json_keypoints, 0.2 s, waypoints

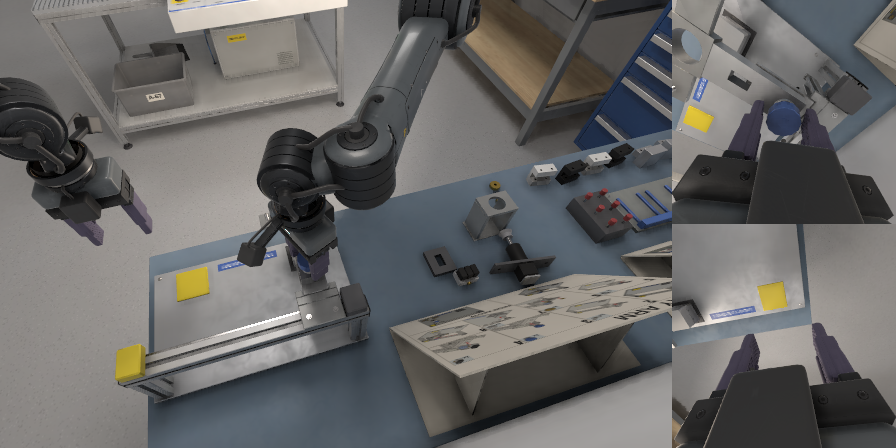R 227 -318 1046, 0 1 -100, 0 -100 -1, 63. L 337 -48 997, 0 1 -100, 91 41 0, 46. Base. Camera 625 -77 1500, -56 15 -82, 28 96 -2
{"right": {"points": [226.1, -319.1, 1165.8, 226.5, -276.7, 1046.1, 226.6, -360.2, 1045.6]}, "left": {"points": [336.6, -49.1, 1117.5, 367.0, -35.1, 997.6, 306.7, -61.8, 997.4]}, "base": [0.0, 0.0, 0.000]}

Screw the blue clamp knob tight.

{"right": {"points": [225.8, -319.1, 1165.9, 226.2, -276.4, 1046.1, 226.3, -360.5, 1045.7]}, "left": {"points": [337.1, -48.9, 1117.5, 357.9, -22.8, 997.6, 315.9, -73.6, 997.4]}, "base": [-0.1, -0.1, 0.000]}
